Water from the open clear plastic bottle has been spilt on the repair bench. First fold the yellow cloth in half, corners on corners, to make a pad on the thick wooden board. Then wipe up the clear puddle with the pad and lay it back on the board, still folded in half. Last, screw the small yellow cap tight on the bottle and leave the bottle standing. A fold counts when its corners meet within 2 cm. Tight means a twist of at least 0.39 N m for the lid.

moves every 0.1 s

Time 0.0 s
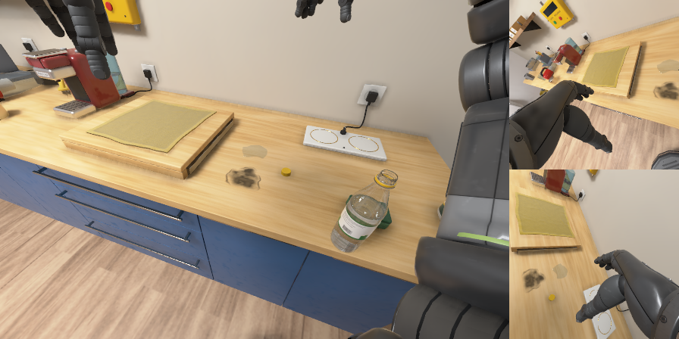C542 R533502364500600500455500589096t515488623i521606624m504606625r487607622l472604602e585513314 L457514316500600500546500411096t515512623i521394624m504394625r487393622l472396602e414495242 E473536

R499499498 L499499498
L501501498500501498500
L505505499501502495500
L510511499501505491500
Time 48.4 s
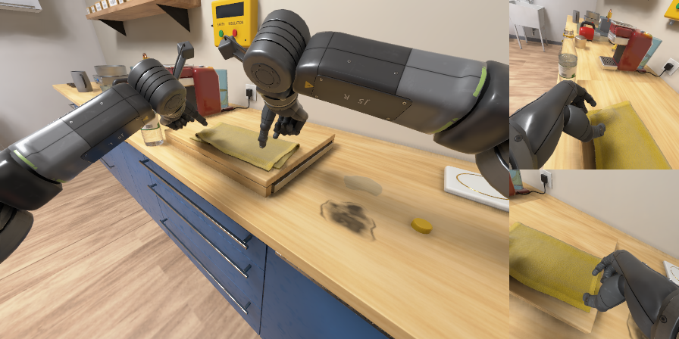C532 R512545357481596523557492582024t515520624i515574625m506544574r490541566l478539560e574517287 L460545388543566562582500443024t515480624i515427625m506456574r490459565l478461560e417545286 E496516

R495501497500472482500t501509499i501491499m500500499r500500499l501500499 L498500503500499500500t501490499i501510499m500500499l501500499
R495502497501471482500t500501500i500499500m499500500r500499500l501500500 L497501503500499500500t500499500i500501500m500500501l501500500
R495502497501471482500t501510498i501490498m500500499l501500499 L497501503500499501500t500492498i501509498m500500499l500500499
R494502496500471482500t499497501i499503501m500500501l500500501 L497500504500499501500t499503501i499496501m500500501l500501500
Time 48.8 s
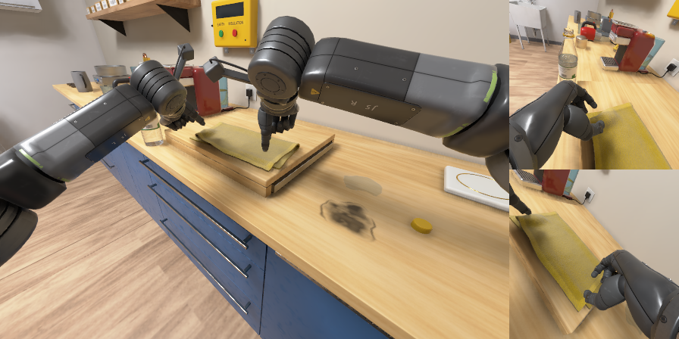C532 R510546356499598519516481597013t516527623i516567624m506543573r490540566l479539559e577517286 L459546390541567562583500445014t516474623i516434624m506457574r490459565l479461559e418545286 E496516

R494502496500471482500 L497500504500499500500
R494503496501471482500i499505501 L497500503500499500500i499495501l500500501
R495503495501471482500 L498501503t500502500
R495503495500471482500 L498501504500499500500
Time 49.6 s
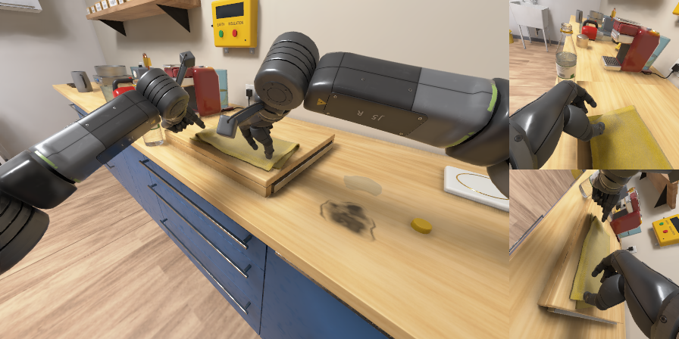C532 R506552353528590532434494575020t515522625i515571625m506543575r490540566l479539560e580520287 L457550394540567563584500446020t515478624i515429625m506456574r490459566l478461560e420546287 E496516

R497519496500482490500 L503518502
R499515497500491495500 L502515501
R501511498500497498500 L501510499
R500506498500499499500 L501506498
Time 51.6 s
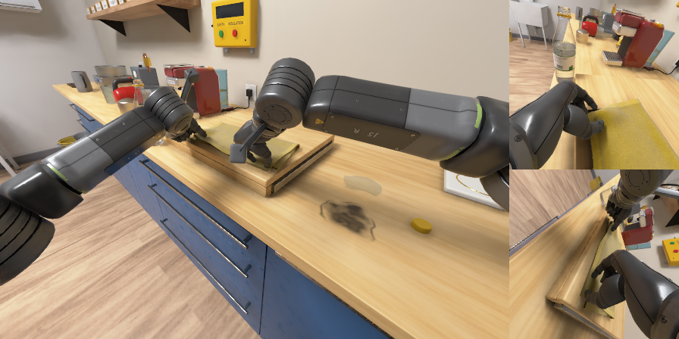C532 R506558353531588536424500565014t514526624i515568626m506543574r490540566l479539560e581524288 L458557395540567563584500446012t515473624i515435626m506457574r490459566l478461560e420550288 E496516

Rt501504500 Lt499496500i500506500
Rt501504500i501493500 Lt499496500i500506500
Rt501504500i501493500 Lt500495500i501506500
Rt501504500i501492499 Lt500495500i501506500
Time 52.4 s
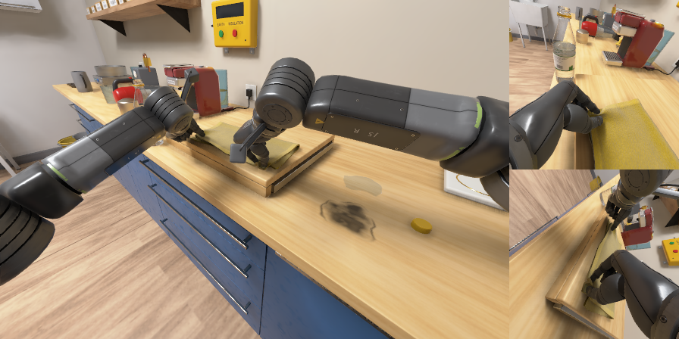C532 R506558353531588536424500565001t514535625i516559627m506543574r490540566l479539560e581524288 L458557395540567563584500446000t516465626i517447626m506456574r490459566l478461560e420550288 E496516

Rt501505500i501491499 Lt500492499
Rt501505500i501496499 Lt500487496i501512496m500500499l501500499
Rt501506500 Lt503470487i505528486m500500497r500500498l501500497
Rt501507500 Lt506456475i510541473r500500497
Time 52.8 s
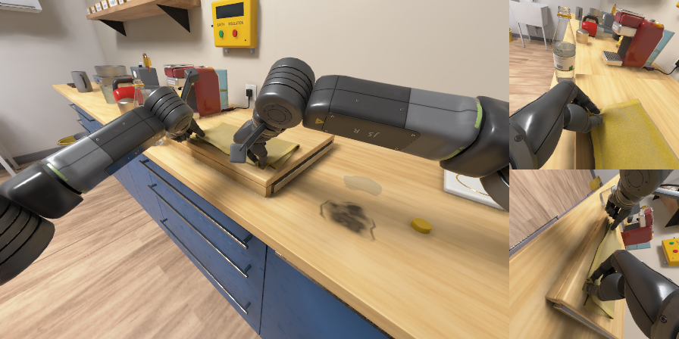C532 R506558353531588536424500565000t514539625i516558627m506543575r490540566l479539560e581524289 L458557395540567563584500446000t515464625i517448626m506456572r490459564l479461558e420550288 E496516

Rt501508499 Lt506453471i510544468m500500497
Rt501506499i501495499 Lm500500497r500500497l501500497
Rt503519492i504478492m500500498r500501499l500500498 Lt506454472m500500497r500500497
Rt505534482i507462481m500500497r500500497 Lm500500497
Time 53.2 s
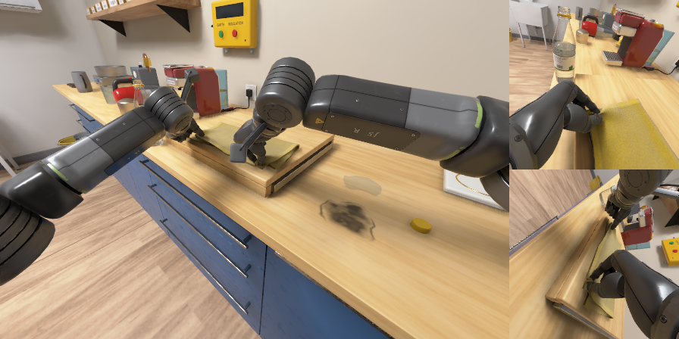C532 R506558353531588536424500565000t515541625i517559627m506543574r490540566l479539560e581524289 L458557395540567563584500446000t516462625i517447626m506456569r490459561l479461555e420550288 E496516

Rt507545471i509452468m500500497l501500497 Lm500500497r500500497l500500498
Rm500500497r500500497 Lm500500497l500500498
Rt507543472m500500497r500500497l501501498 Lm500500497r500499497l500500498
Ri510454469m500500497r500500497l501500498 Lm500500497l500499498
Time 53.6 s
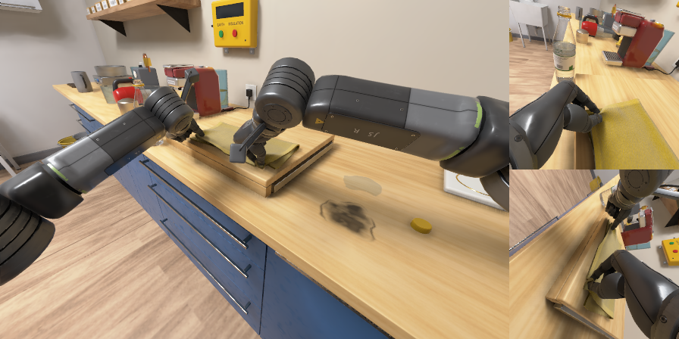C532 R506558353531588536424500565000t513543624i516558627m506544570r490540562l479540556e581524289 L458557395540567563584500446000t516462625i517447626m506456565r491459558l479461553e420550288 E496516

Rm500500497r500500497l500500498
Rm500500497r500500497l500500498 Lm500499498r499499499
Rm500500497l500500498 Ll500499499
Rm500500497r500501498l500501498 Lr499499499
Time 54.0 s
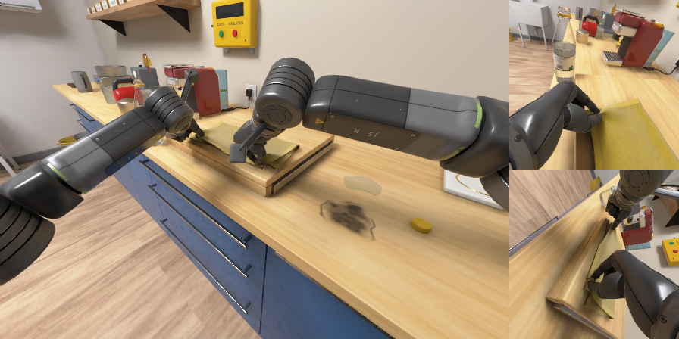C532 R506558353531588536424500565000t513544624i516558627m506544566r490540559l479540554e581524289 L458557395540567563584500446000t516462625i517447626m506455563r490458557l479459551e420550288 E496516

R501500500m500500497l500501498 L500498499501500502500r500499499l500499499
R502499500l500501498 L500496499503500504500
R502497500m500501498r499501499 L501492498506500507500
R502493500l500501499 L501488497510499510500
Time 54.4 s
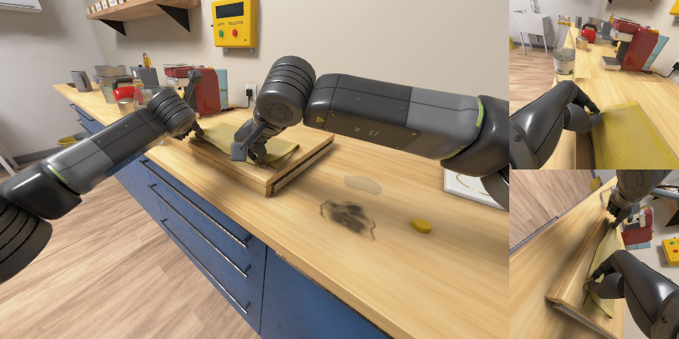C532 R506557353531588536424500565000t513544624i516559627m506545563r490541557l478541551e581523288 L458555395535566567584509447000t516462625i517447626m506455563r490457556l478458551e419550287 E496516

R502491500r500501499 L501485496513499513500
R502490500r500501499 L501485496513500514500e495494497
R502491500r500502499 L501487497511501512500e495491497
R502493499e499496498 L501490498509500509500e498491498
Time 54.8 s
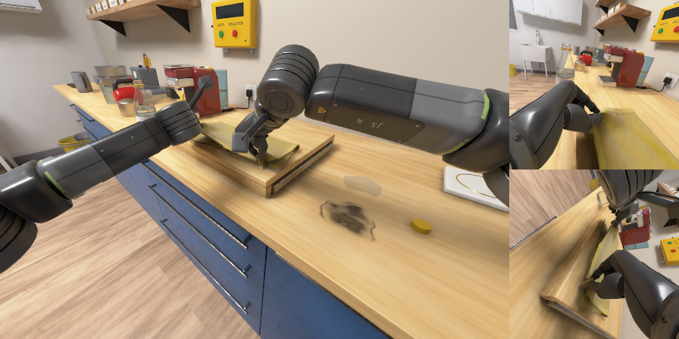C532 R507554354531588536424500565000t513544624i516559627m506545563r490543556l478542551e581522288 L458550395524559577580532450000t516462625i517447626m506455563r490457556l478458551e417547286 E496516

R502496499 L500496499505500506500e500496500
Le501498500
R501499499 L500499499
hold
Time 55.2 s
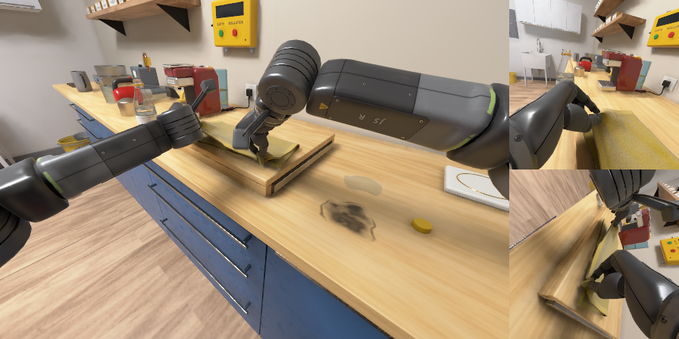C532 R507553353531588536424500565000t513544624i516559627m506545563r490543556l478542551e581521287 L458549394522557579579537451000t516462625i517447626m506455563r490457556l478458551e416546285 E496516

hold
hold
hold
hold
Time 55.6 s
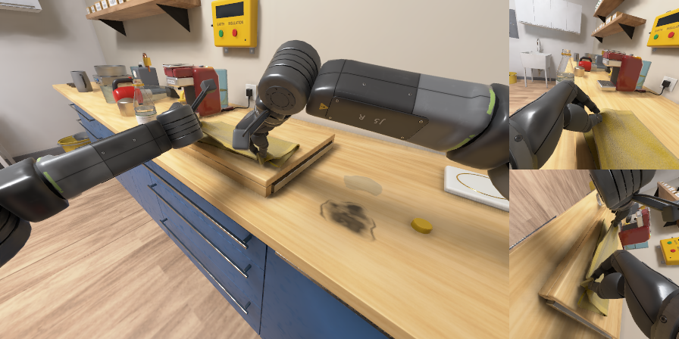C532 R507553353531588536424500565000t513544624i516559627m506545563r490543556l478542551e581521287 L458549394522557579579537451000t516462625i517447626m506455563r490457556l478458551e416546285 E496516

hold
hold
hold
R501498500499502499500 L500501499
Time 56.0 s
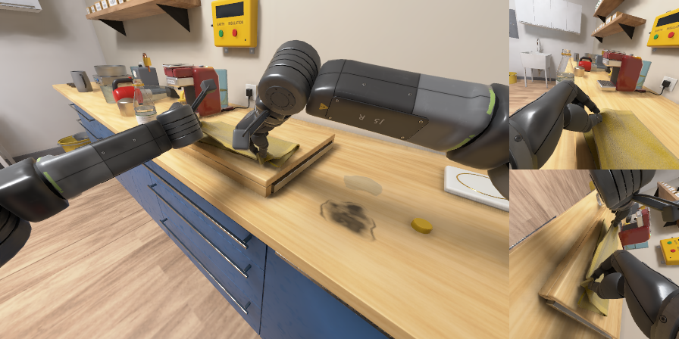C532 R507553353531588536425500566000t513544624i516559627m506545563r490543556l478542551e581521287 L458549394522557579579537451000t516462625i517447626m506455563r490457556l478458551e416546285 E496516

R502497501498504498500 L499504499e501498500
R502495502496506496500 L499508498e500498500
R503494502495507495500 L500509497e499499499
R505496501494508495500 L501510496e499502500
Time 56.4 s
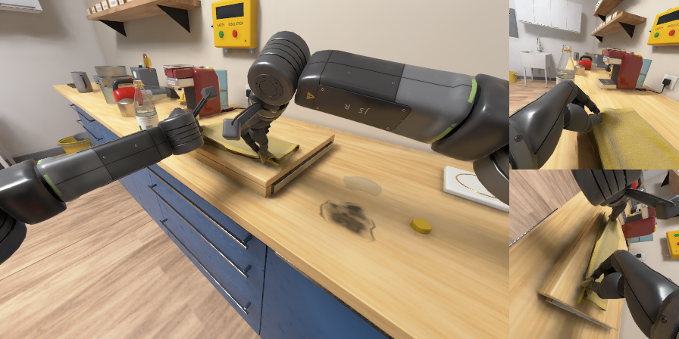C532 R508552355538588527431508572000t513544624i516559627m506545563r490543556l478542551e576519288 L458553394522557579579537451000t516462625i517447626m506455563r490457556l478458551e415545285 E496516

R507497501495508496500 L502507495
R509499499496506496500 L503505494i510546468
R510500498497505496500 L504503494
R509502498497504497500 L504502494
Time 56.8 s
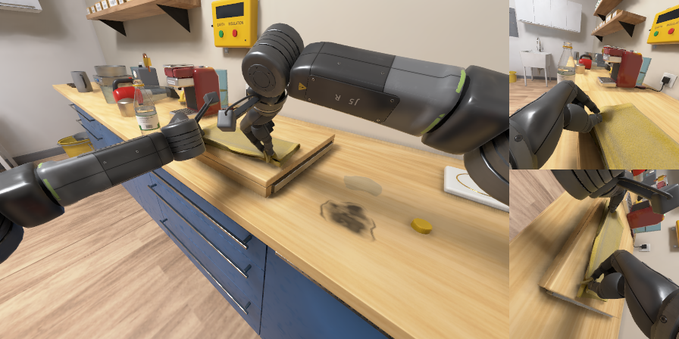C532 R511552354545587519437515576000t513544624i516559627m506545563r490543556l478542551e572518288 L460555392522557579579537451000t516462625i516447626m506455563r490457556l478458551e415546285 E496516

R506504499498503498500 L502501496
R503505499499502499500
R501505499
hold
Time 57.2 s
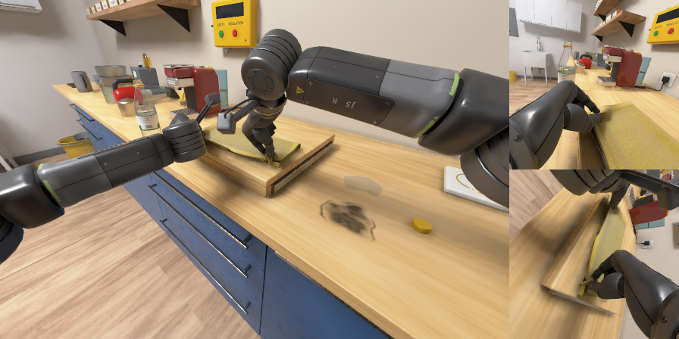C532 R512554355546587517439517578000t513544624i516559627m506545563r490543556l478542551e572518288 L460555391522557579579537451000t516462625i516447626m506455563r490457556l478458551e414546285 E496516

R501501499
hold
hold
hold
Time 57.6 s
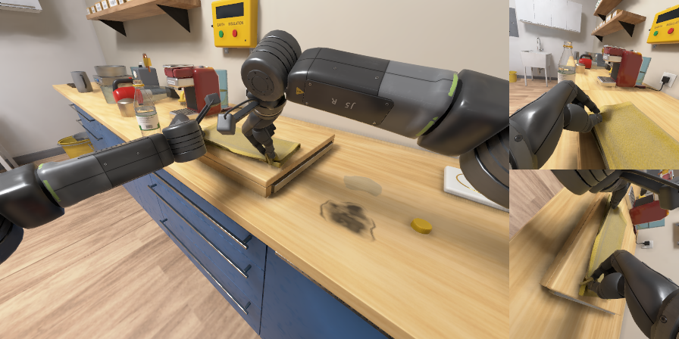C532 R512554355546587517439517578000t513544624i516559627m506545563r490543556l478542551e572518288 L460555391522557579579537451000t516462625i517447626m506455563r490457556l478458551e414546285 E496516

hold
hold
Rt508541473i510453470 Lt506456473i510545468
Rt506531482i507463479m500500502r500499502l501499501 Lt504466482i507535479m500500502r500500502l500500501
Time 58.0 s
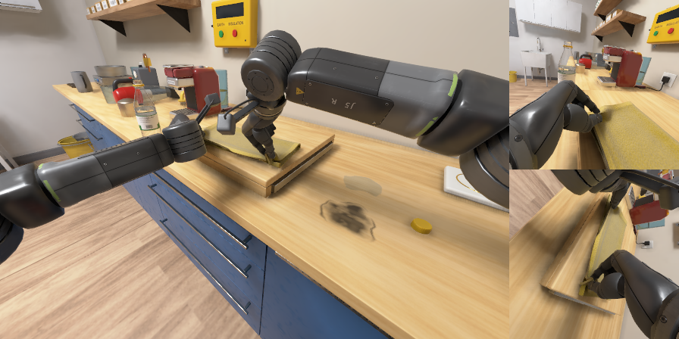C532 R512554355546587517439517578000t513544624i516559627m506545563r490543556l478542551e572518288 L460555391522557579579537451000t516462625i517447626m506455563r490457556l478458551e414546285 E496516

Rt503504496i502488494m500499505r500496504l501498505 Lt501491495i502509495m500501506r500501504l501502505
Rt501483500i499509499m500499509r500498508 Lt499512499i499486499m500501511r500502508
Rt502479500i499514499m500499505r500499505 Lt499516500i498481499r500501505l501502507
Rt502478501i499515500m500500502r500500503 Lt499517500i498479499m500500502
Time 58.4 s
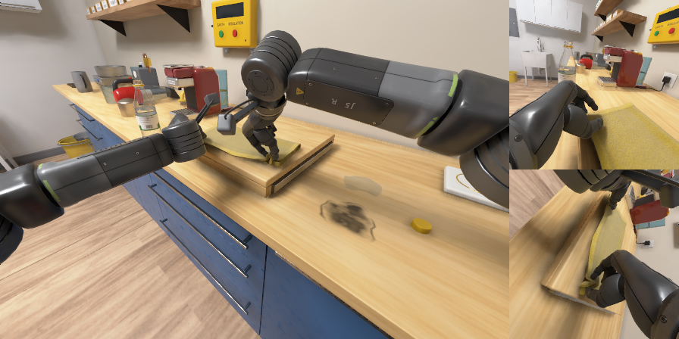C532 R512554355546587517439517578013t515528624i515567625m506544571r490540563l479540556e572519288 L460555391522557579579537451013t515473624i516433625m506456573r490459563l479461557e414546285 E496516

Rt500489500i499508500m500500502r500500502l500500502 Lt500509500i499490500m500500502r500500502
Rt500498500i500502500r500500502 Lt500502500i500498500r500500502
Ri500499500r500500502 Li500502501r500500502l500500501
Rm500500502r500500502l500500502 Lr500500502
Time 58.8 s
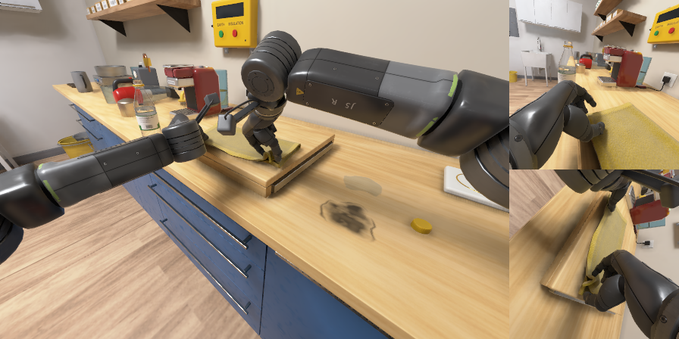C532 R512554355546587517439517578021t515522624i515572625m506544572r490540565l479540558e572519288 L460555391522557579579537451020t515478624i515428625m506457574r490459565l479461560e414546285 E496516

Ri500499500 Lr500501501
hold
Rl500499501
hold
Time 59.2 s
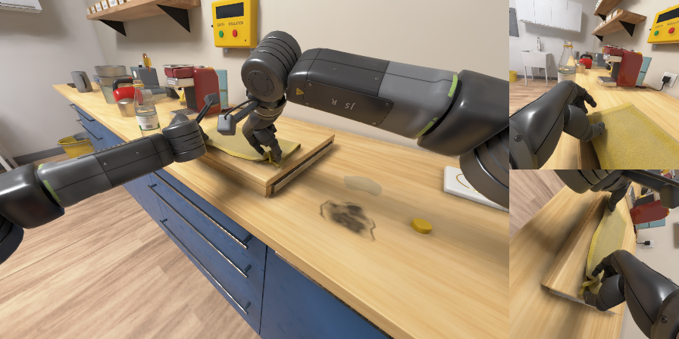C532 R512554355546587517439517578020t515522624i515572625m507544574r490540566l478539560e572519288 L460555391522557579579537451020t515477624i515429625m506457574r490460566l479461560e414546285 E496516

hold
hold
R501494499t500495500i500505500 L500495498t500505500i500495500
R501490500500501500500 L500490497499500499500
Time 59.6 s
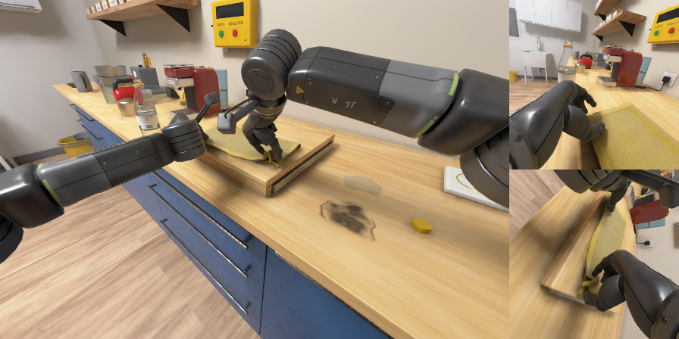C532 R512554355546587517439517578022t515521624i515572625m507544574r490540566l478539560e572518288 L460555391522558579579537451021t515478624i515428625m506457574r490460566l479461560e414546285 E496516

R502485502502503503500i500504500 L499484497496500495500
R502483504504506505500 L499481497492499490500
R504482505506510508500 L499482497487500486500
R503484506507511509500 L499484497485500484500
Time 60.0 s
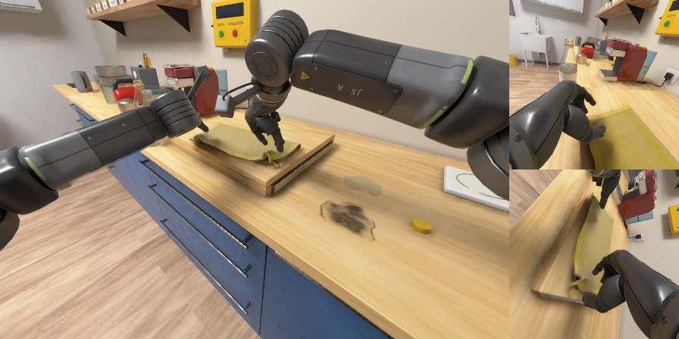C532 R513547357541590517447508584028t515517624i515576625m506544574r490540566l478539560e572516287 L460548390531564570583517448027t515482624i515424625m506457575r490460566l479461560e415542285 E496516

R503488505506510508500 L498488498487500486500
R502492503504507505500 L500491498490500489500
R502496501
R501498500501501501500
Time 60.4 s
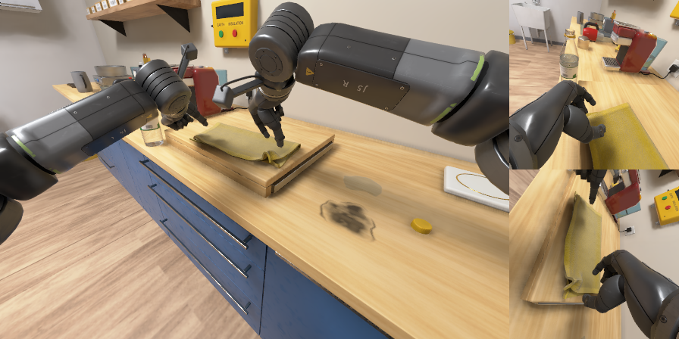C532 R514545358537591519454501589028t515517624i515576625m506544574r490540566l478539560e573516286 L460545390540567563585500447027t515482624i515424625m506457575r490460566l479461560e418539285 E496516

L500499499500500500500
hold
hold
R498500497501495499500t500505500i500495500 L499501498500502500500i500502500
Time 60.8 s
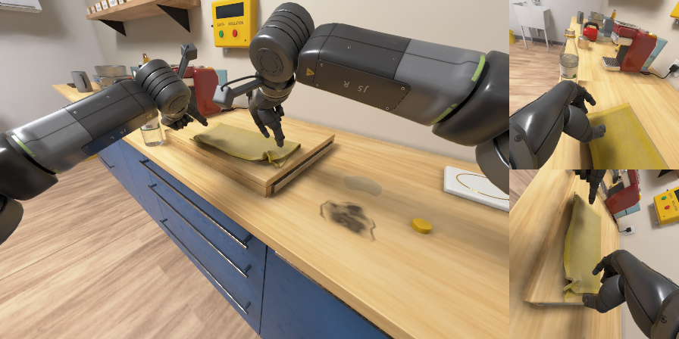C532 R513545358536591519453500588028t515517624i515576625m506544574r490540566l478539560e573516286 L460545390540567563584500446027t515482624i515424625m506457575r490460566l479461560e418539285 E496516

R494502495502489498500 L498503499499504501500t501489499i501511499m500500499r500500499l500500499
R490505492502481497500 L496507499498506502500t500498500i500502500m499500500r500500501l501500500
R488507491502477497500t500504500i500496500 L496508499498508502500t500492499i500508499m500500499r500499500
R490511493502480497500i500496500 L496510499498507502500t499502501i499498501m500500501r500500501
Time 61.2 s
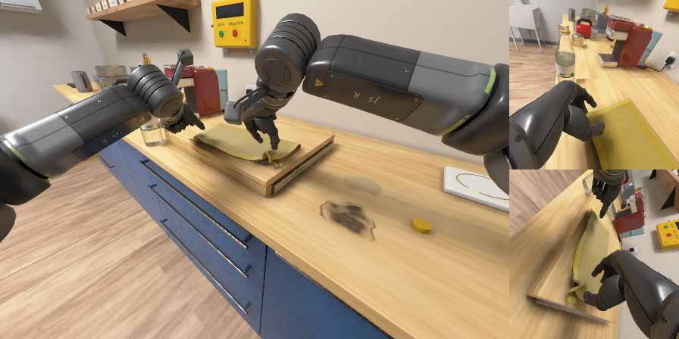C532 R509547356533589531432500573019t515523624i515570625m507544574r490540566l478539560e577518287 L458549390544570557579500439017t515476624i516431625m506457574r490460566l479461560e415540284 E496516

R493512495502486498500t500503500 L498511499498505501500i499499500
R497514496501492499500t500503500i500496500 L499512499
R500515498t501516496i502484495m500500498r500500498l501501498 L500511499500501500500t500501500i500499500
R501513498t500501500i500498500m500500501r499500500l501500500 L500508499
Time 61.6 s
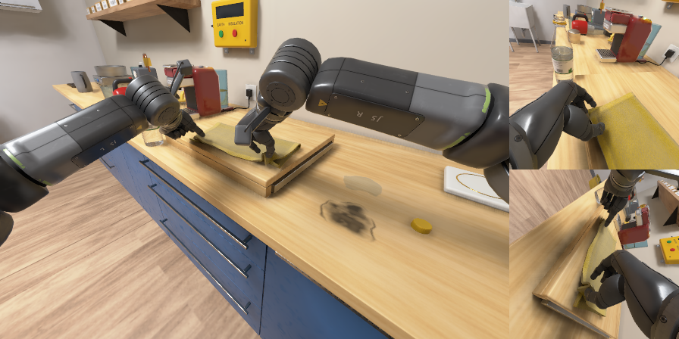C532 R508553356531588536425500566004t516532623i516560623m507544573r490540565l479539559e580521288 L458554390545571555577500436021t515478624i515428625m506457575r490460566l479461560e413543284 E496516

R501510498i499504501r500500501 L500506499m500500499
R501508498r500500501 L500504499
R501508499 L500504498
R501506499 L500503498
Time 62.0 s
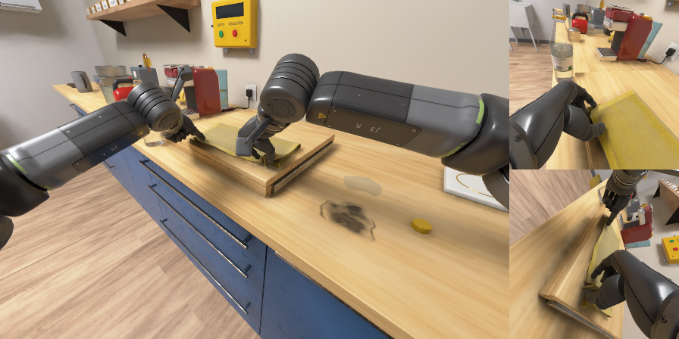C532 R508557355531588535425500566014t515526624i515567625m507544575r490540566l479539560e581523288 L458556390545570555577500436021t515478624i515428626m506457574r490460566l479461560e412544284 E496516

R501504499 L500502499
hold
hold
hold
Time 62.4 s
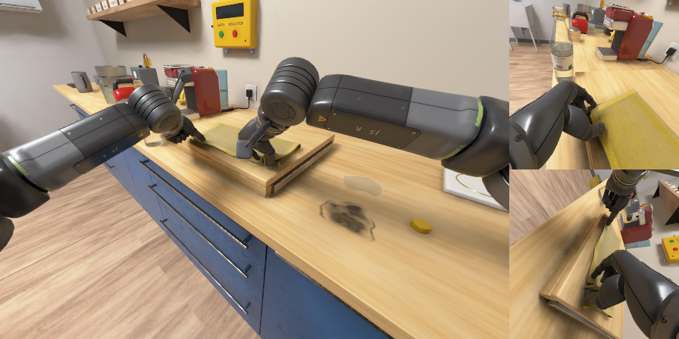C532 R508558356531588536425500566014t515526624i515567625m507544575r490540566l479539560e582524288 L458557390545570555577500436021t515478624i515428626m506457574r490460566l479461560e412545284 E496516

Rt500494500i500507500 Lt500495500i500505500
R501501499t500490501i501513500
Ri501514500 Lt500495500i500506500
Rt500495500i501512500 Lt500496500i500506500
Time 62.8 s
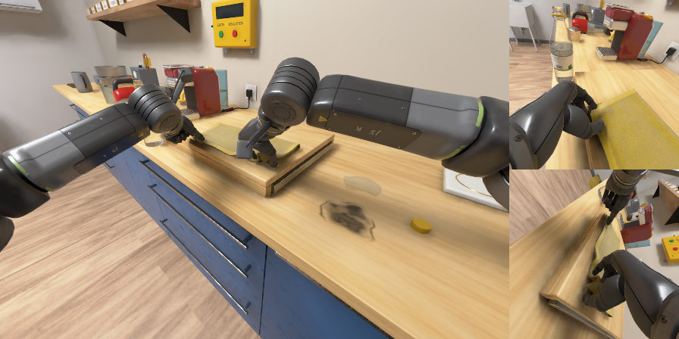C532 R508558356531588536425500566028t515517625i515577625m507544575r490540566l479539560e582524288 L458557390545570555577500436014t515474624i515433626m506457574r490460566l479461560e412545284 E496516

Ri500508500 Lt500496500i500506500
Lt499496500i500506500
Ri500503500 Lt500496500i501506500
Rt500503500i500501500 Lt500495500i501506500
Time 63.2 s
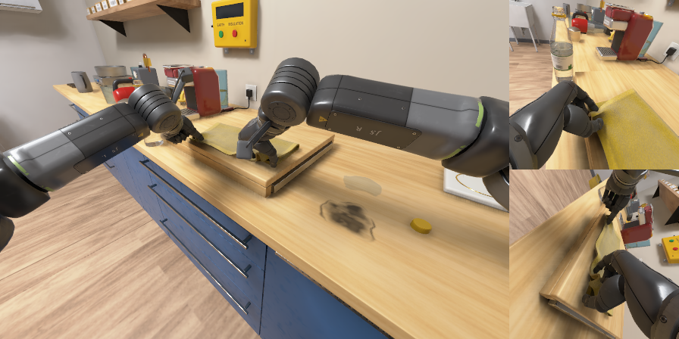C532 R508558356531588536425500566031t515517624i515582625m507544575r490540566l479539560e582524288 L458557390545570555577500436006t515469625i516441626m506457574r490460566l479461560e412545284 E496516

Rt500511499i501490500m500500498r500500498l500500498 Lt500495500i501506500
Rt501520496i502480498m500500497r500500497l500500497 Lt500495500i501506500
Rt502525494i503474495m500500497r500500497 Lt500495500i501507499
Rt501515496i502483496m500500497r500500497l501501497 Lt500494500i501507499
